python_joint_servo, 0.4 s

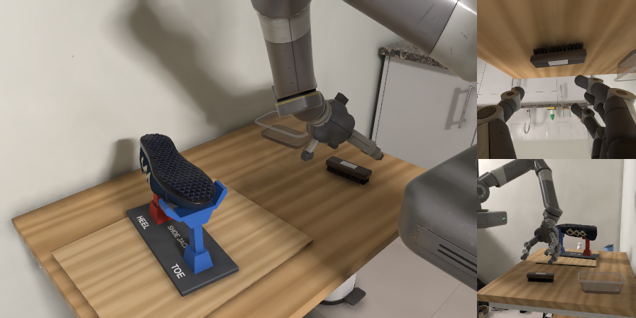R joints -49 55 -47 125 -40 29 40, 489 -168 112, 5 -78 -62, 100 0 8, 113, tips 0 -73 176, 30 41 178, 0 64 178, -30 41 178. Torso joints 783. Base. Camera -90 613 588, 70 -52 -49, -60 -80 -1
arm.servo_j([-0.856, 0.966, -0.823, 2.180, -0.700, 0.508, 0.691])
arm.gripper.move(0.113)
arm.move_thumb(0.000, -0.073, 0.176)
arm.move_index(0.030, 0.041, 0.178)
arm.move_middle(0.000, 0.064, 0.178)
arm.move_ring(-0.030, 0.041, 0.178)
torso.move(0.783)
base.move(0.000, 0.000, 0.000)

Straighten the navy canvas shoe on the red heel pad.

arm.servo_j([-0.725, 0.844, -0.776, 2.153, -0.580, 0.521, 0.707])
arm.gripper.move(0.073)
arm.move_thumb(0.000, -0.048, 0.176)
arm.move_index(0.030, 0.042, 0.178)
arm.move_middle(0.000, 0.046, 0.178)
arm.move_ring(-0.030, 0.042, 0.178)
